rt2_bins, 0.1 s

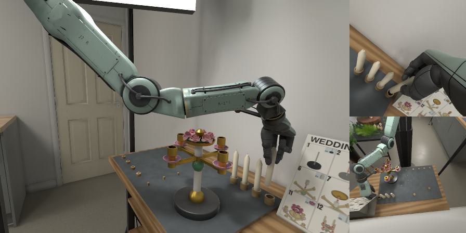R 712 -337 1033, 0 0 -100, 100 6 0, 12, tips 20 40 149, 30 69 150, 8 71 150, -14 50 70. Base. Camera 100 -643 1277, 55 82 -18, 83 -55 3

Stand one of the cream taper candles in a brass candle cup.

0 122 133 143 128 128 125 255 128 128 128 128 128 128 128 127 128 128 128 128 128 128 128
